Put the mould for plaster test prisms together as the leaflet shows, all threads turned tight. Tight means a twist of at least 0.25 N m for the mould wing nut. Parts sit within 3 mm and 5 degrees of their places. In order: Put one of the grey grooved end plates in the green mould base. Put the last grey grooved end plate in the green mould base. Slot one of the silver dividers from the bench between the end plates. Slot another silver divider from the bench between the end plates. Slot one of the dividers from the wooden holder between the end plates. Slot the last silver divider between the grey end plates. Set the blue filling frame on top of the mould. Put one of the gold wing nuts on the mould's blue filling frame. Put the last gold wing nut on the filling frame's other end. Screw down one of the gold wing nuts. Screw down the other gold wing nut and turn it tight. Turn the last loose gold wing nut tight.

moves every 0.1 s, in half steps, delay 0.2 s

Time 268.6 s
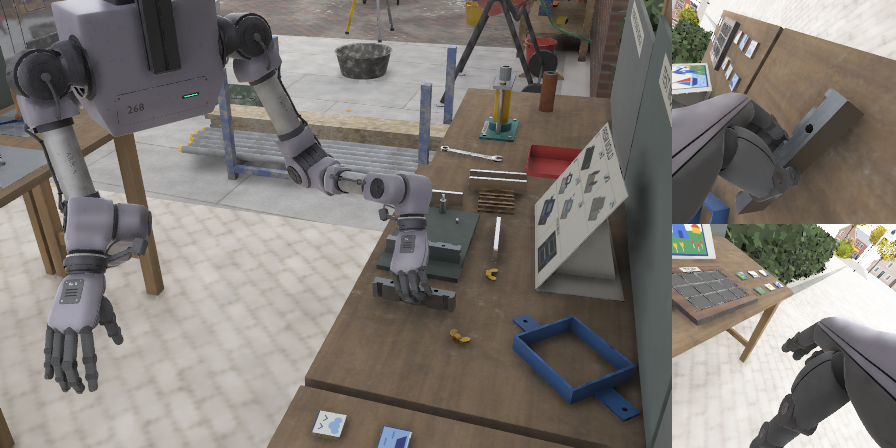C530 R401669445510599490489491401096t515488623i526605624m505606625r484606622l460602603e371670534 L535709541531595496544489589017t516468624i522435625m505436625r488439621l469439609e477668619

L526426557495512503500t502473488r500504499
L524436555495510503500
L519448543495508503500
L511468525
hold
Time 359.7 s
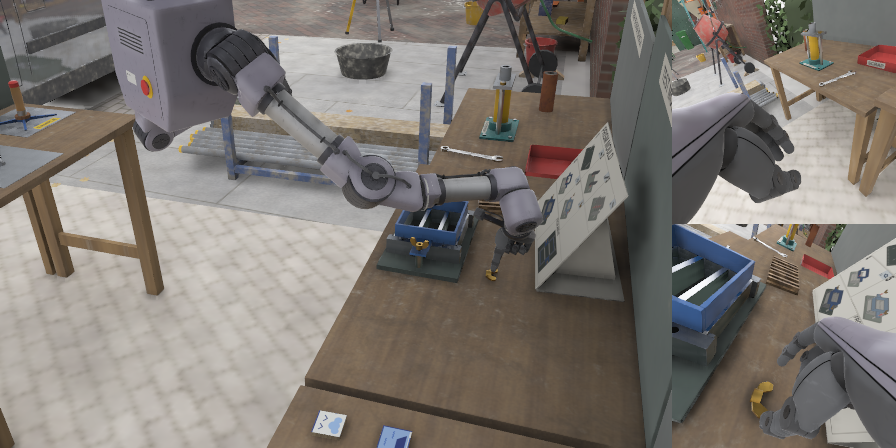C530 R588709569481598509547501589037t515511624i524582625m505543574r489540566l473538559e510642539 L453670735534593483445505417020t516470624i522435625m505436626r488435622l468435609e364668683

R500528498500502500500
R500540498
R500542498500502500500
R500534498
R500528498
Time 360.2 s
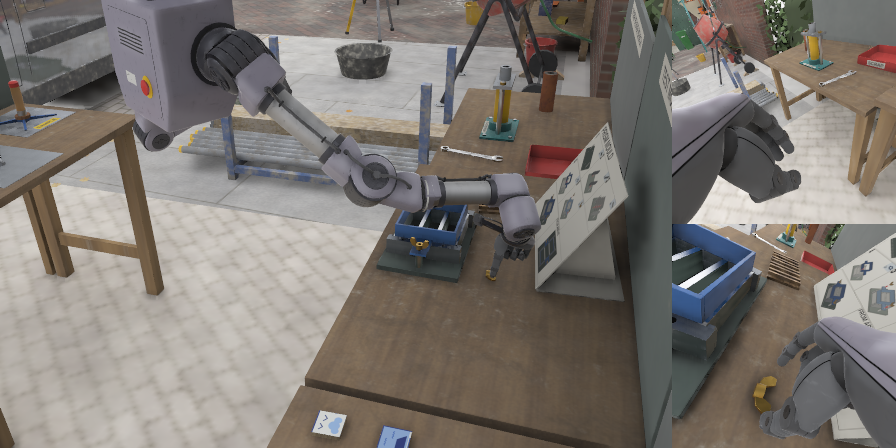C530 R588713569481598509547501588037t515511624i524582625m505543574r489540566l473538559e511642542 L453670735534593483445505417020t516470624i522435625m505436626r488435622l468435609e364668683

R500516498
R500506500
R500502500
Rt499499500
Rt500503500i500496500
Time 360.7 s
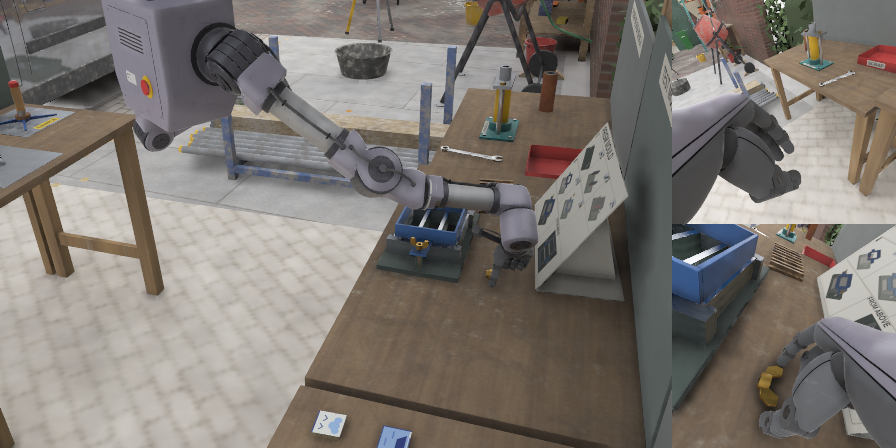C530 R588719568481598509548501588037t515511624i524582625m505543574r489540566l473538559e514641547 L454670735534593483445505417020t516470624i522435625m505436626r488435622l468435609e364668683

Rt499504500i499495500
hold
Rt499504500i499495500
Ri499495500
Rt500504500
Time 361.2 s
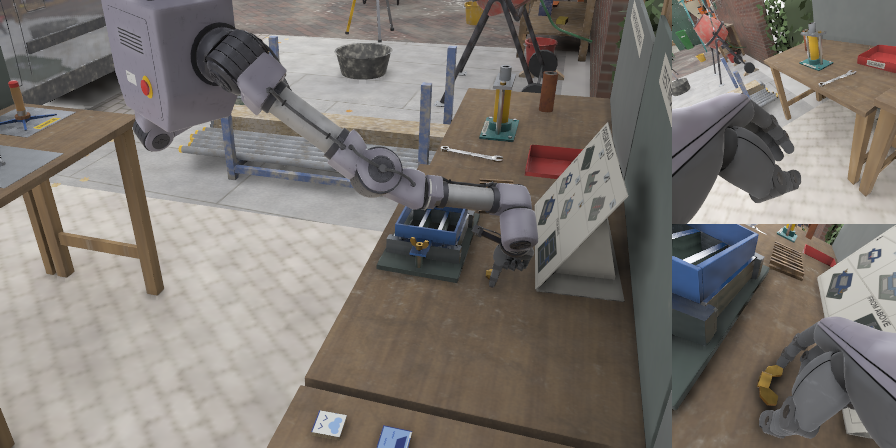C530 R588719568481598508548502588034t516512624i523577625m505543574r489540566l473538559e514641547 L454670735534593483445505417020t516470624i522435625m505436626r488435622l468435609e364668683

Rt500504500i500496500
Rt500505500i500496500
Ri500496500
Rt499501500i500500501
Rt500505499i500496499m500500499
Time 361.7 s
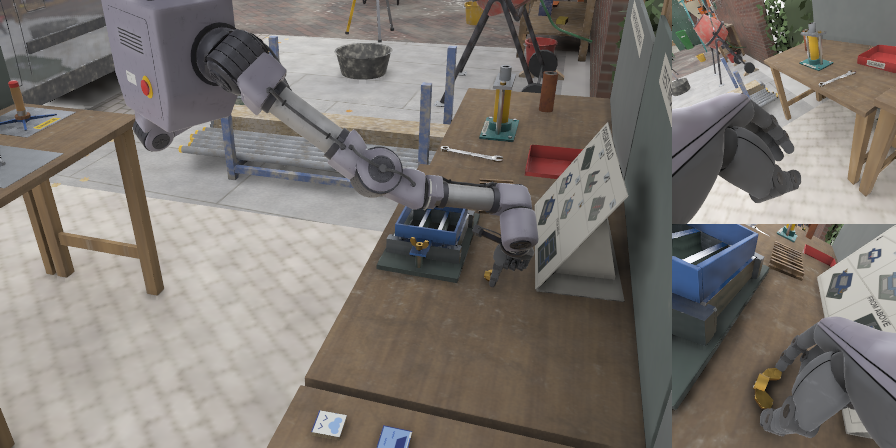C530 R588719568481598508548502588029t516513625i523572625m505543574r489540566l473538559e514641547 L454670735534593483445505417020t516470624i522435625m505436626r488435622l468435609e364668683

Rt500510499i499492498m500500497r500500497l500500498
Rt501513498i499490497
Rm500500497r500500497l500500497
Rt501514499i499489498m500500497r500500497
Rt501513499m500500497l500500498
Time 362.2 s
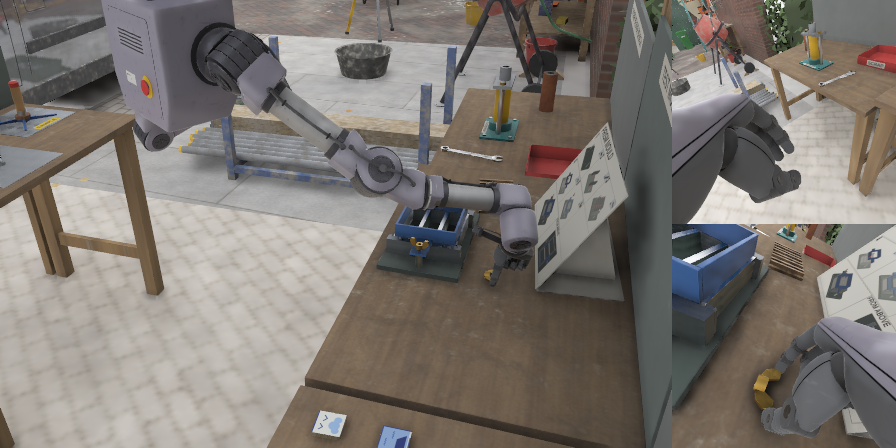C530 R588719568481598508548502588027t515514624i522569625m505543572r489540564l473538558e514641547 L454670735534593483445505417020t516470624i522435625m505436626r488435622l468435609e364668683

Rm500500497r500500497l500500498
Rm500500497r500501497l500500498
hold
R500496502m500500497r500501497l500501498
R500486502
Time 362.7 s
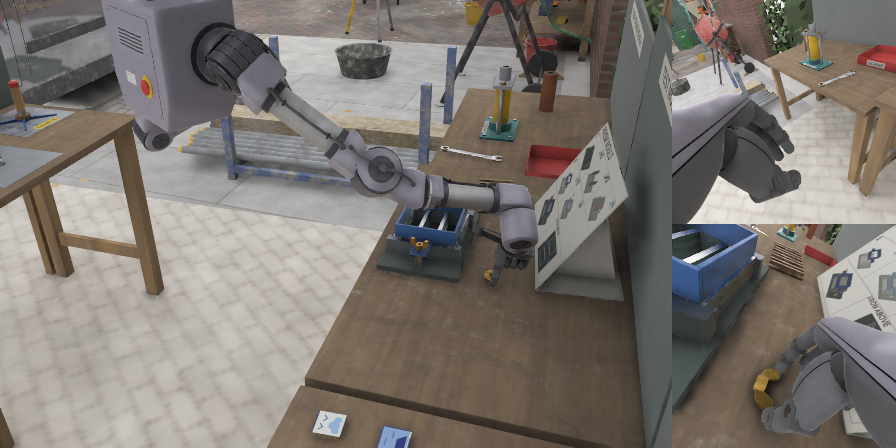C530 R588719568481598508548502588026t515515624i522569626m505543567r489540559l473538555e514641547 L454670735534593483445505417020t516470624i522435625m505436626r488435622l468435609e364668683

R500466500t502511499i499491498m500500497r500501498l500501498
R500446498t502507499i499494498m500501498
R500426498t502505500i499495499m500501500r500501501l500501500
R500410500m500501502r500500502
R500402500t501507499i499493498l500500501
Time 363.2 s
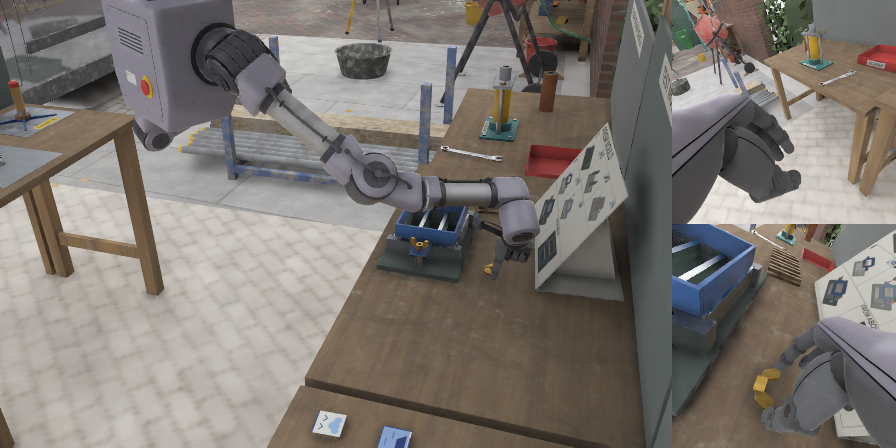C530 R588713568481598508548502588026t514515624i523570626m505544564r488542556l473539552e511642541 L453670735534593483445505417020t516470624i522435625m505436626r488435622l468435609e364668683

R500402500t501508499i499492498m500500501
R500412500t501510499i499491498m500500499r500500499l500500499
R500424502t502511499i499490498m500500498
R498450500t502512498i499489497r500501498
R500478500i499488497l500501499
